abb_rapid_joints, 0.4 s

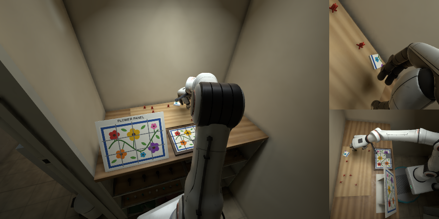R joints 30 18 98 8 25 -52, 666 -324 956, 4 -30 -95, 100 -2 4, 48, tips 21 32 177, 34 101 178, 9 101 178, -14 57 94, -31 55 84. Torso joints 438. Base. Camera 21 122 1517, 72 -30 -62, -39 -92 0
MoveAbsJ [29.7,18.0,98.3,8.1,25.1,-51.9], vmax, fine, tool0;
g_MoveTo 47.7;
Set_thumb [21.1,31.9,176.6];
Set_index [34.0,100.7,178.4];
Set_middle [9.2,101.2,178.2];
Set_ring [-13.9,57.1,93.7];
Set_little [-30.5,55.2,84.4];
Set_torso [438.1];
Set_base [0.0,0.0,0.0];

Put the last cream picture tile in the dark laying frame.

MoveAbsJ [32.2,27.1,87.2,32.7,35.1,-97.0], vmax, fine, tool0;
Set_thumb [21.4,32.0,176.6];
Set_ring [-14.0,57.1,93.6];
Set_little [-30.2,55.2,84.6];
